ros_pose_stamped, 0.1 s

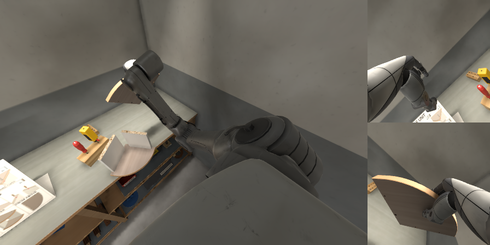R 689 -255 466, 42 -12 -90, 91 9 41, 12, tips 16 35 134, 25 62 136, 6 63 135, -11 64 131. L 691 253 467, 42 13 -90, -91 9 -41, 42, tips 12 -11 131, 16 -91 132, 7 -47 80, -11 -44 71. Base. Head -43 49. Camera 114 -55 806, 48 -44 -76, -68 -74 0
right_pose: {position: {x: 0.6895, y: -0.2552, z: 0.4662}, orientation: {x: 0.666, y: 0.712, z: 0.103, w: 0.198}}
right_gripper: {position: 0.0117}
right_thumb: {thumb_x: 0.0160, thumb_y: 0.0346, thumb_z: 0.1337}
right_index: {index_x: 0.0254, index_y: 0.0619, index_z: 0.1357}
right_middle: {middle_x: 0.0056, middle_y: 0.0632, middle_z: 0.1349}
right_ring: {ring_x: -0.0110, ring_y: 0.0641, ring_z: 0.1311}
left_pose: {position: {x: 0.6912, y: 0.2525, z: 0.4675}, orientation: {x: -0.667, y: 0.710, z: -0.099, w: 0.205}}
left_gripper: {position: 0.0420}
left_thumb: {thumb_x: 0.0123, thumb_y: -0.0107, thumb_z: 0.1309}
left_index: {index_x: 0.0162, index_y: -0.0910, index_z: 0.1319}
left_middle: {middle_x: 0.0068, middle_y: -0.0469, middle_z: 0.0802}
left_ring: {ring_x: -0.0108, ring_y: -0.0436, ring_z: 0.0711}
base: {forward: 0.0000, left: 0.0000, turn_left: 0.000}
head: {pan: -0.742, tilt: 0.853}

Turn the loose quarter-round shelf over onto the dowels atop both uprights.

right_pose: {position: {x: 0.6891, y: -0.2566, z: 0.4674}, orientation: {x: 0.666, y: 0.711, z: 0.103, w: 0.198}}
right_gripper: {position: 0.0000}
right_thumb: {thumb_x: 0.0161, thumb_y: 0.0733, thumb_z: 0.1155}
right_index: {index_x: 0.0217, index_y: 0.0421, index_z: 0.1272}
right_middle: {middle_x: 0.0058, middle_y: 0.0538, middle_z: 0.1305}
right_ring: {ring_x: -0.0110, ring_y: 0.0582, ring_z: 0.1287}
left_pose: {position: {x: 0.6911, y: 0.2512, z: 0.4678}, orientation: {x: -0.667, y: 0.710, z: -0.098, w: 0.205}}
left_gripper: {position: 0.0422}
left_thumb: {thumb_x: 0.0121, thumb_y: -0.0106, thumb_z: 0.1309}
left_index: {index_x: 0.0157, index_y: -0.0911, index_z: 0.1315}
left_middle: {middle_x: 0.0068, middle_y: -0.0474, middle_z: 0.0799}
left_ring: {ring_x: -0.0108, ring_y: -0.0435, ring_z: 0.0707}
base: {forward: 0.0067, left: 0.0188, turn_left: -0.012}
head: {pan: -0.741, tilt: 0.853}
